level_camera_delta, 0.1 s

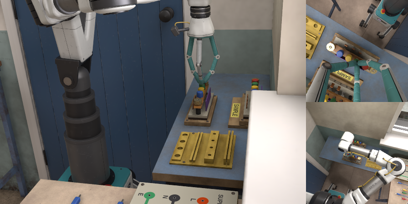R 124 465 1188, 0 100 0, 25 0 97, 2, tips 0 -7 200, 6 4 201, -6 3 199. Base. Camera 569, -3 41 91, 100 7 0

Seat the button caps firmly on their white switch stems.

R499508500500500500499t500501500i499499501m500500500 B500500500
